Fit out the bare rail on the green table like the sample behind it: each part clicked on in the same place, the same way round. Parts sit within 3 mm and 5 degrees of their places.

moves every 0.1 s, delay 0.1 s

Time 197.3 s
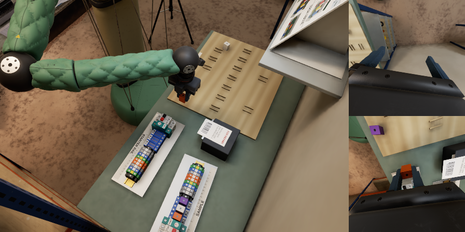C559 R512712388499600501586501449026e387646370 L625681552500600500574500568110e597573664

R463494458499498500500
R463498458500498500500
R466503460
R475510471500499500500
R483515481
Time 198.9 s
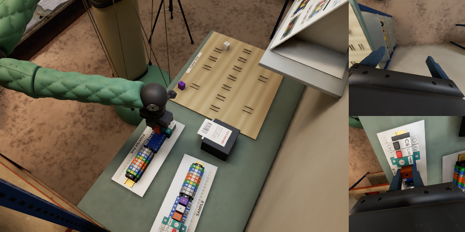C559 R490724360500600500588500452026e366644374 L625681552500600500574500568110e597574664

R499506501
R498504500
R498505500
R499509500e508502498
R499513501
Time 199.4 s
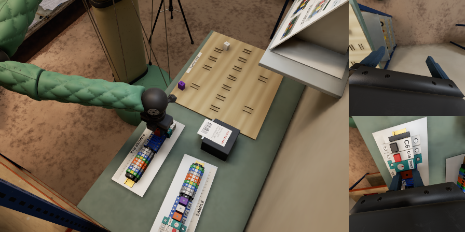C559 R490728360500600500588500452026e367644374 L625681552500600500574500568110e597573664

R499516501
R499517501
R499508501
R499498501
R499496501
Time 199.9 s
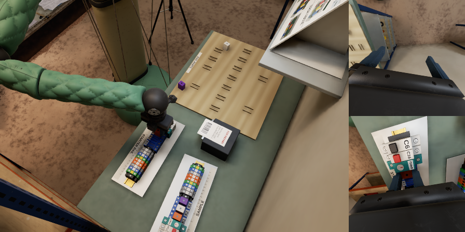C559 R490728360500600499588500452026e368644374 L625681552500600500574500568110e598575664

R499496501500500499500
hold
hold
R499496501500500499510
R499496501500500499507
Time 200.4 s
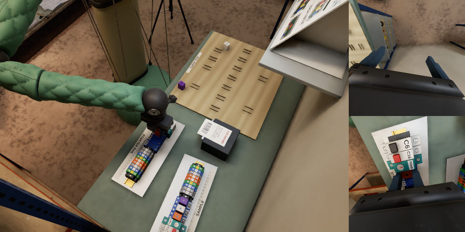C559 R490728360500600500588500452026e367644374 L625681552500600500574500568110e597573664

hold
hold
R499496501
R499484501
R499468501
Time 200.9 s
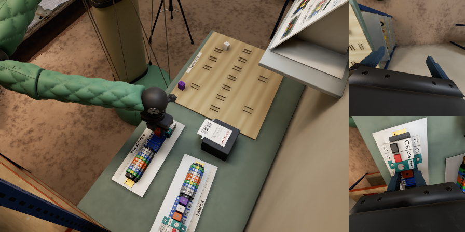C559 R490726360500600500588499452033e366643374 L625681552500600500574500568110e597573664

R500454502
R501447504
R504447509
R508450515500501500500
R516471527501502501500
